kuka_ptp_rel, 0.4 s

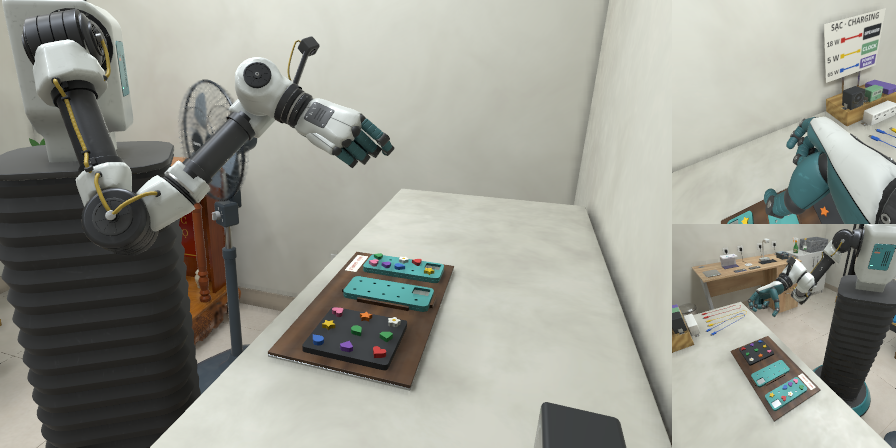R joints 11 32 124 -3 -82 98, 507 -396 299, 75 18 -64, 29 -95 7, 40, tips 16 6 121, 16 78 111, 6 44 75, -10 40 66, -22 39 60. Torso joints 438. Base. Camera 244 -1144 452, 23 91 -33, 97 -25 0

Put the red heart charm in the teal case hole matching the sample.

PTP_REL {A1 -0.67, A2 4.51, A3 -10.04, A4 12.46, A5 6.39, A6 -22.44}
GRIP(17.0)
SET_thumb({thumb_x 1.5, thumb_y 14.9, thumb_z -7.8})
SET_index({index_x 0.7, index_y -7.4, index_z 0.3})
